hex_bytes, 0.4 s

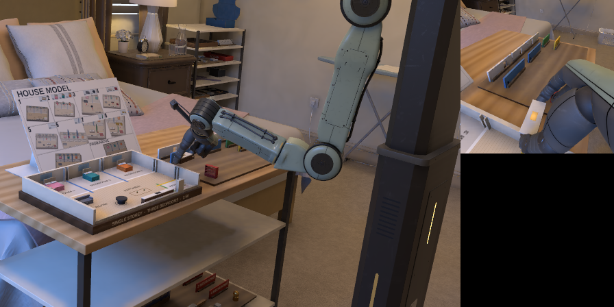R -88 558 1704, -45 85 27, 50 -1 87, 37, tips 20 18 148, 20 93 150, 8 54 76, -13 52 68. Base. Camera 658, 3 30 95, 100 -10 0

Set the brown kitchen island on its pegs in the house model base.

8633888627AA8018A4CF7800800800800800800800800800800800800800800800
